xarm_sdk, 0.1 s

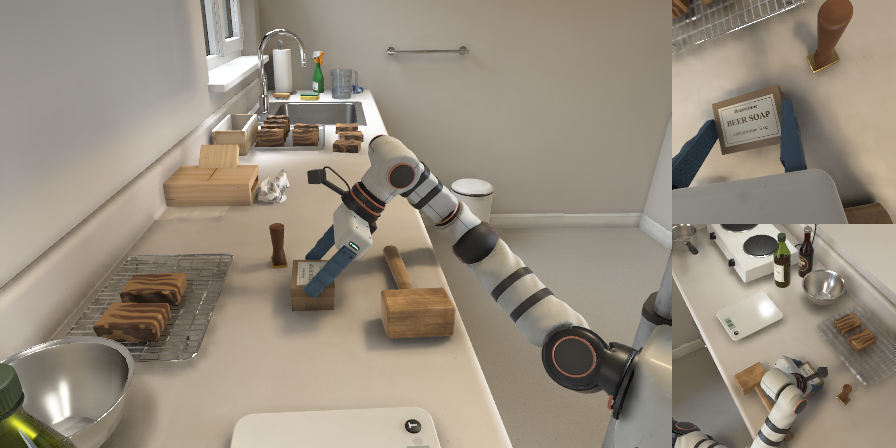R 299 -550 45, 48 -44 -76, -68 -74 0, 93. Camera 774 -11 433, -64 -65 -41, -71 70 -1
arm.set_servo_cartesian([299.1, -549.6, 44.9, -179.6, -40.3, -42.9])
arm.set_gripper_position(821)

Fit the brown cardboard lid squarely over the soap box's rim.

arm.set_servo_cartesian([299.2, -549.3, 45.3, -179.8, -40.6, -42.8])
arm.set_gripper_position(847)
